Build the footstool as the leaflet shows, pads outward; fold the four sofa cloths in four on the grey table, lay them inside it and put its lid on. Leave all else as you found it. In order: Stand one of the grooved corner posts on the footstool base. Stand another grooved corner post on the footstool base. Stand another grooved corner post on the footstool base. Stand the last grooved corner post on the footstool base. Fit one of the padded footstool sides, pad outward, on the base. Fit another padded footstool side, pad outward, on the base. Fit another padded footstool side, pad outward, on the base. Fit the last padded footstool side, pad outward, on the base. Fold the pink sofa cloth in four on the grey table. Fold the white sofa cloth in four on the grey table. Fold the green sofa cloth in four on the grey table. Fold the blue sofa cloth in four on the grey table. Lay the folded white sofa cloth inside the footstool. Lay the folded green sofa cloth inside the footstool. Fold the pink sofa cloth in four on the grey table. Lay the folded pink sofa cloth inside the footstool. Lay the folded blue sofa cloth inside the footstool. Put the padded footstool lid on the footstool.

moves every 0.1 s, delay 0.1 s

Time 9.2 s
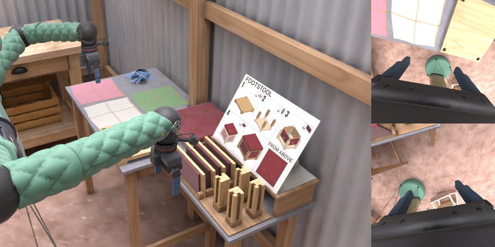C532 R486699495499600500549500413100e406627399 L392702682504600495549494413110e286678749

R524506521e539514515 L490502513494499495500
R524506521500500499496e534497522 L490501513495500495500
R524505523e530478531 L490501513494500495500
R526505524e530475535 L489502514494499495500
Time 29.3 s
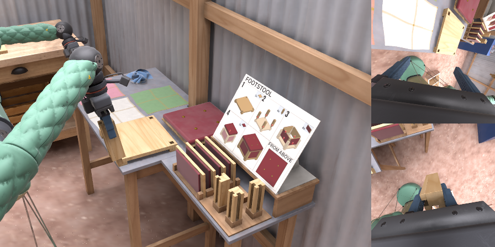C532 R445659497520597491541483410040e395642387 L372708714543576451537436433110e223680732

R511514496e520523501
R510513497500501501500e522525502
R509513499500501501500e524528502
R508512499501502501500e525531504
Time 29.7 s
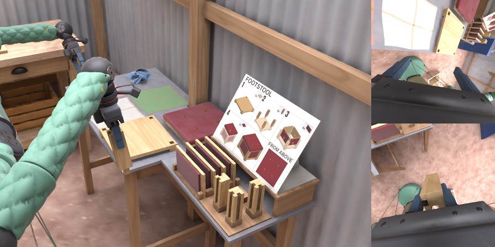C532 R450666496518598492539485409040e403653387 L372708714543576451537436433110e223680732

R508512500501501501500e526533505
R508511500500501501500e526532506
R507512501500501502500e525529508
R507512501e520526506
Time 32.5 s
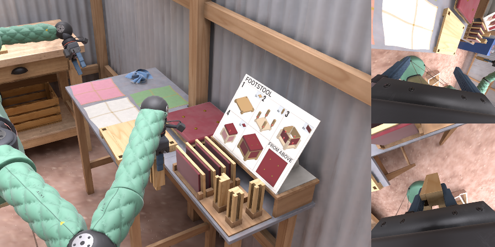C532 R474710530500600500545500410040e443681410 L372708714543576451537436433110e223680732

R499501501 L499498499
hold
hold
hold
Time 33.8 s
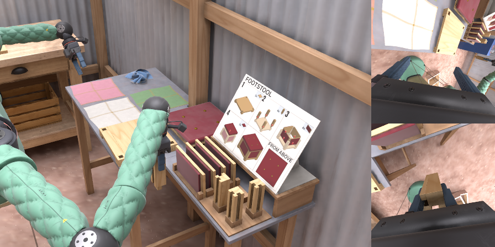C532 R474711530500600500545500410040e444681411 L372708714543576451537436433110e223680732

R498498513
R498499523
R498499531
R497498541e533499539
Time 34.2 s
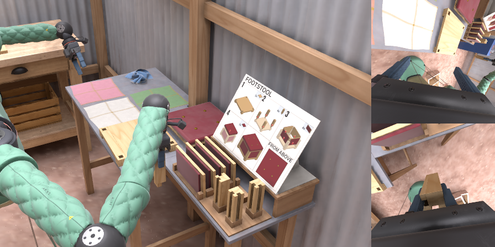C532 R474711538500600500545500411040e451682418 L372708714543576451537436433110e223680732

R496498546e535499545
R496498548e534498547
R495499549
R496497549
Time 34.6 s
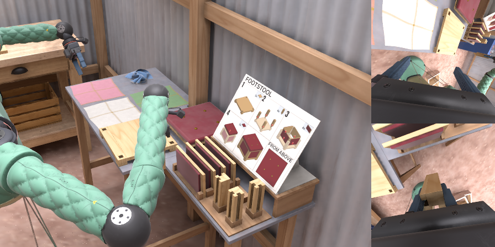C532 R473711558500600500545499410040e465681437 L372708714543576451537436433110e223680732

R496499548500499501500
R497498548 L499498498
R499499548501500500500
R501499547e519498551
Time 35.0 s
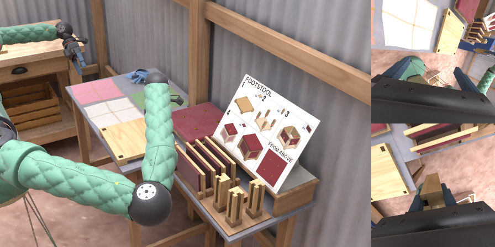C532 R471710579499600499545500411040e476681459 L372708714543576451537436433110e223680731

R503500547e517497550
R506500547
R509501546
R510502547
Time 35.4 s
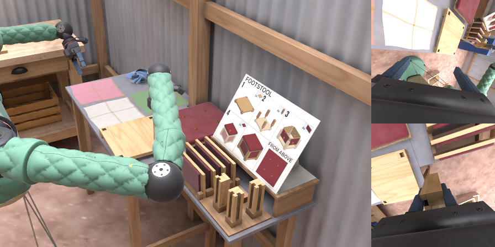C532 R473711600499600500545500411040e482680479 L372708714543576451537436433110e223680731

R511502547
R511502546
R511501545e505500549
R510501540e503498544 Le506501503
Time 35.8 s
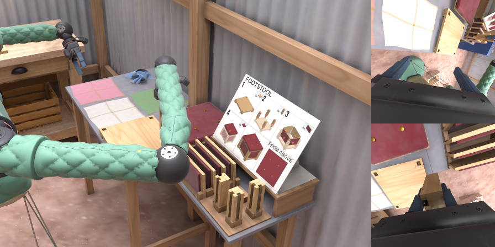C532 R478713621499600500545500411040e485680499 L372708714543576451537436433110e223679731

R509500534
R506501524
R504498516
R502499506
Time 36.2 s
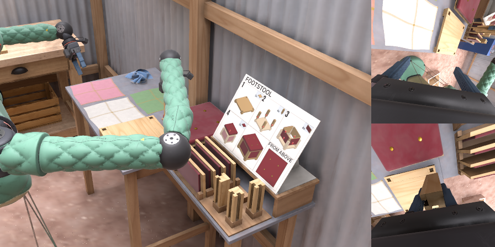C532 R482713635500600500545500411040e485680511 L372708714543576451537436433110e223680731

R500499500
hold
hold
R500501499
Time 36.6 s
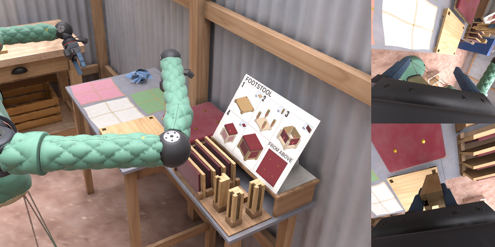C532 R482713636500600500545500411040e485680511 L372708714543576451537436433110e223680731

R500505498
R500509498
R499513498
R499517498
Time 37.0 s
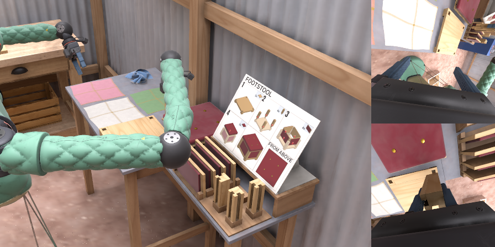C532 R482717636500600500545500411040e485682511 L372708714543576451537436433110e223680731

R500519497
R500520497
R500520497
R500518498e500508503
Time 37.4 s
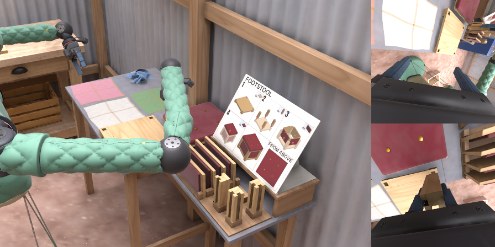C532 R482726635500600500545500411040e485687509 L372708714543576451537436433110e223680731

R500515498 Le506501503
R500510498
R500504498
R500504498
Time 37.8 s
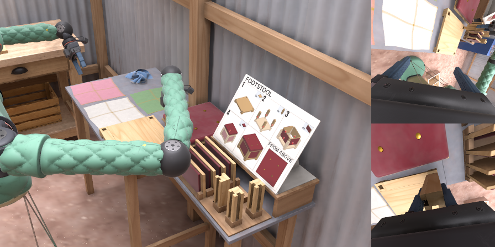C532 R482732635500600500545500411040e485688509 L372708714543576451537436433110e223680731

hold
hold
hold
hold
R499499498
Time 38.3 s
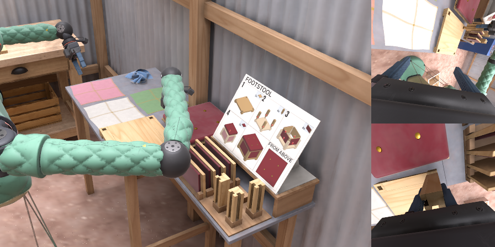C532 R483733635500600500545500411040e485688509 L372708714543576451537436433110e223680731

R499500499
R499502499
R500503499
R500503499
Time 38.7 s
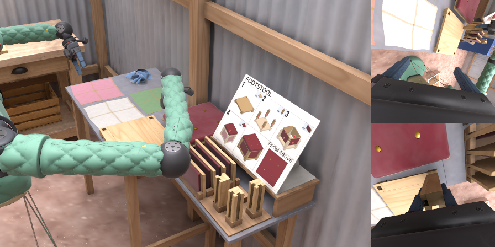C532 R482734635500600500545500411040e485689509 L372708714543576451537436433110e223680731

R500502499500501499500
R499502498
R499503498500500500500
R500503498
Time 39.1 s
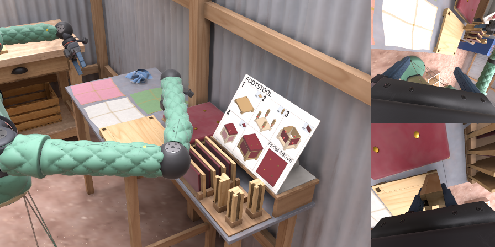C532 R482736635501600500544500410040e485690509 L372708714543576451537436433110e223680731

R500502499
R499502499
R499503499
R499503498
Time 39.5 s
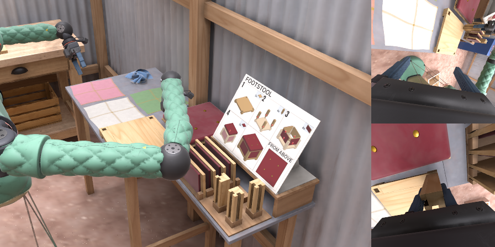C532 R482738635500600500545500410040e485691509 L372708714543576451537436433110e223680731

R500503498
R499503499
R499503499
R499503499
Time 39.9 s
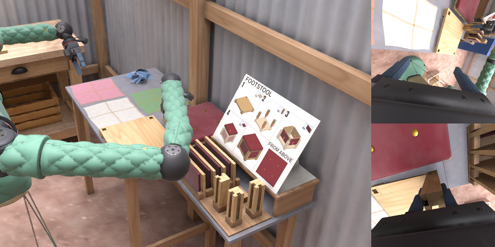C532 R482740635500600500545500410040e485692509 L372708714543576451537436433110e223680731

R500502498
R500502498
hold
R499502499
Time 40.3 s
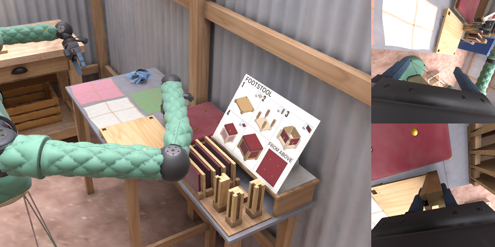C532 R482741635500600500545500410040e485692509 L372708714543576451537436433110e223680731

hold
hold
hold
R499505498
R499508498
